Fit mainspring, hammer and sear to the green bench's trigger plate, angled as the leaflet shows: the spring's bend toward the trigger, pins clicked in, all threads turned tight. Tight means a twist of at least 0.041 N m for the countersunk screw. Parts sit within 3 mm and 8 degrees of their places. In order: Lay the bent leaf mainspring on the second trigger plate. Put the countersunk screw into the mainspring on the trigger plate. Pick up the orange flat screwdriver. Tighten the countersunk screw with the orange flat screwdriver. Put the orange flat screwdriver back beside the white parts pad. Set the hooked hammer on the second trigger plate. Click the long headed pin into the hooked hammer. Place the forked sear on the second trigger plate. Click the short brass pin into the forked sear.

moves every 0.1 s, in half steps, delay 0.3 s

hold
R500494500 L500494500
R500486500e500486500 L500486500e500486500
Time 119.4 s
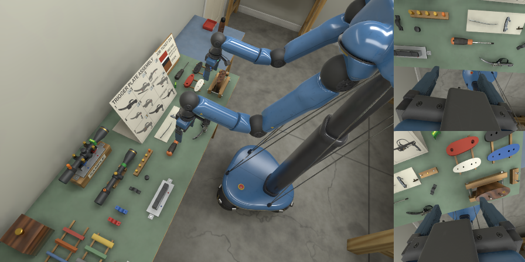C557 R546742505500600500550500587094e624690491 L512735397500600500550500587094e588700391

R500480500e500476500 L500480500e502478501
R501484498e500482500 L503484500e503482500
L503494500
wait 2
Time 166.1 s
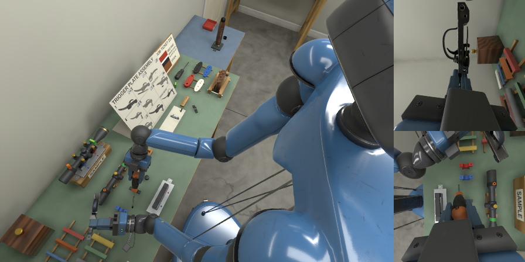C557 R463746341489590459403500526033e549699359 L426747295402484493487595470007e533705262

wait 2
R502484501 L502498497500508497500
R502466501 L504500495501514496500
R501438498 L504498495500510497500
R498416496
R489404489 L502498501
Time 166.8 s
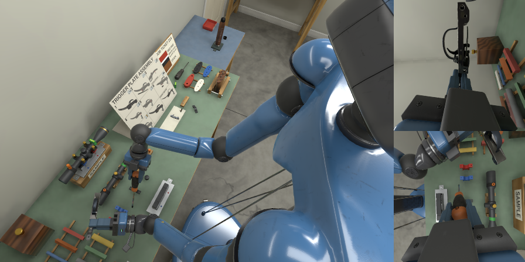C557 R463744341489590458403500526033e549699359 L426747295401485495487595470007e534705261

R474404478503498500500
R455420460507498500500
R441436442510496500500
R439440431509496502500
R443440426508498503500
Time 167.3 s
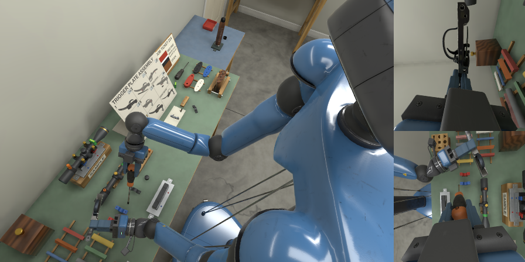C557 R460721338489591459403500525033e541696358 L427747295401487500487595471007e537705259

R451438425508498503500
R457436424508496503500
R463438426508496503500
R469446431506498505500
R477480447505500504500
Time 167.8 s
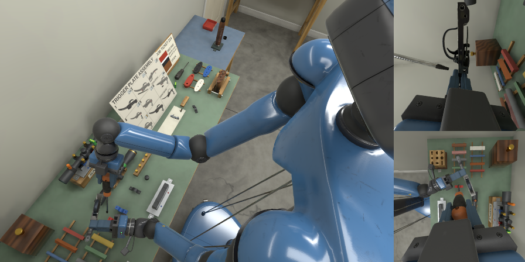C557 R444704320489594467403497522033e522683349 L427747295401487500487595471007e537705259

R485516463
R493530480
R497526490
R498516496
hold
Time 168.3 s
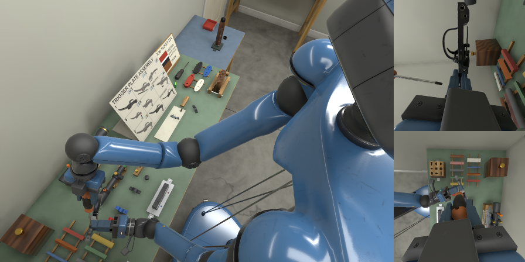C557 R436696303488595473402493520033e514673339 L427747295401487500487595471007e537705259

hold
R503498500
hold
hold
hold
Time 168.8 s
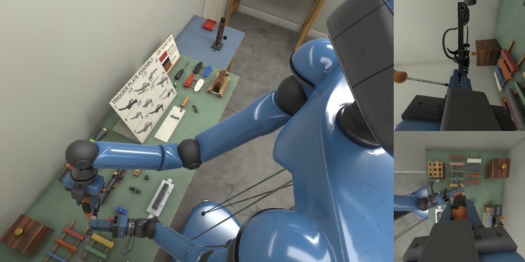C557 R435700302488595472402493520033e514673338 L427747295401487500487595471007e537705259

R501504506500504500500 L500498500502500501500
R501510511498506499500
R502508507498504499500 L500498500
R502504501
R500502503
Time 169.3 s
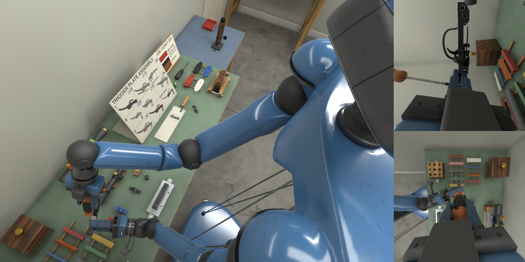C557 R435701303487595472403493522033e515673338 L427747295401486500487595471007e537705259

R501502506
R501500506
hold
R501498498
R500498493
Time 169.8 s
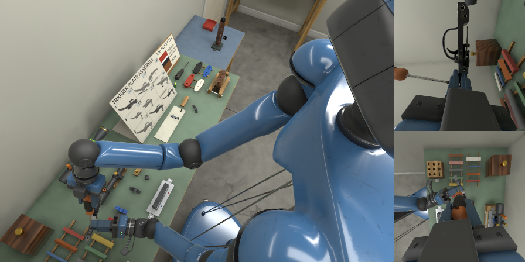C557 R435703304487595472403494523033e515674339 L427747295401486500487595471007e537705259

R500496490
hold
R501500498
R502504504
hold
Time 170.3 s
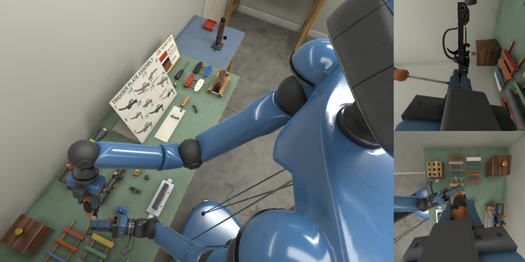C557 R435702303487595472403494523033e515674339 L427747295401486500487595471007e537705259

hold
hold
hold
R503492502502496501500
R504486505503492502500
R501490498502498501500
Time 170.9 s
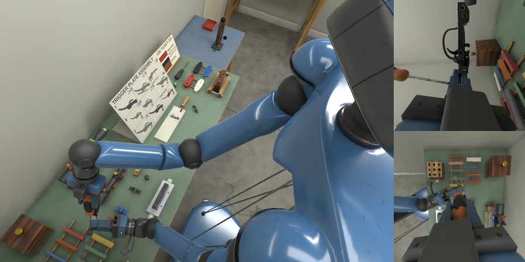C557 R435703304487595471403494523033e515674339 L427747295401487500487595471007e537705259

R500496490500506497500
R500498490500506497500
hold
hold
hold
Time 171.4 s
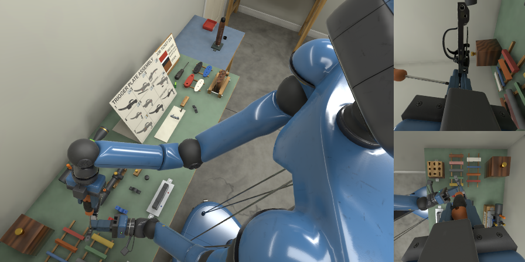C557 R435701303488595472403494522033e515674339 L427747295401486500487595471007e536705259

hold
hold
R500502503500502500500
R499504504
R499504504498502499500
R500502500
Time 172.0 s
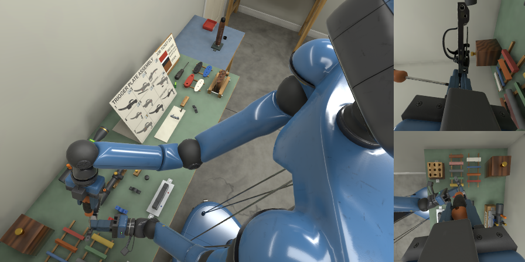C557 R435701303488595472403494523033e515673338 L427747295401486500487595471007e537705259

R500502503
R501502506
R502500507
R502500504
R501498498502500501500
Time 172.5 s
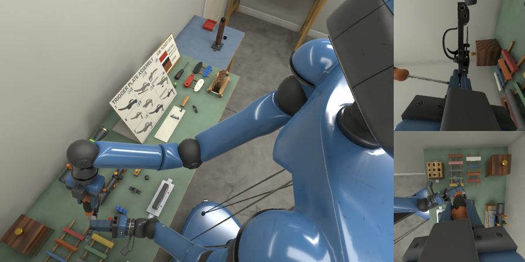C557 R435702304488595472403495525033e515674339 L427747295401486500487595471007e537705259

R502496491
R500496490
hold
R500500500
R502504504
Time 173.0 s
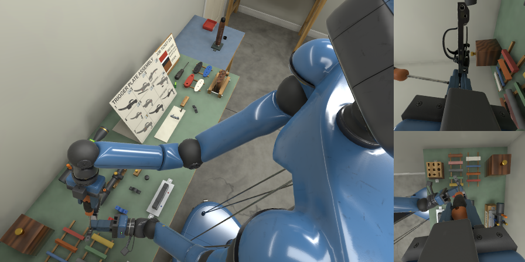C557 R435702303487595472403494525033e515674339 L427747295401486500487595471007e537705259

hold
hold
hold
hold
R502492501502496501500
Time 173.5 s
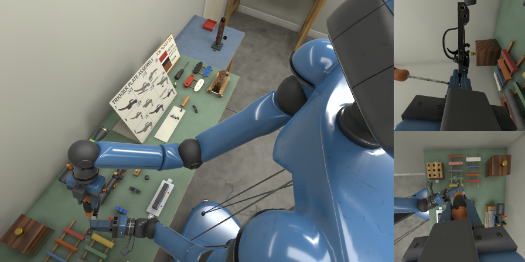C557 R435703303487595472403494524033e515674339 L427747295401487500487595471007e537705259

R502486504503492502500
R501488498502498501500
R500496490500506497500
R500500490
hold
hold
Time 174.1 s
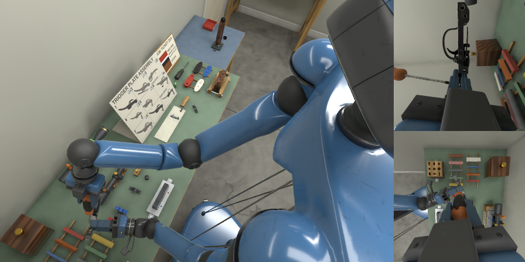C557 R435701303487595472403493522033e515674339 L427747295401486500487595471007e536705259

hold
hold
R502500504
R501504506
R499504504
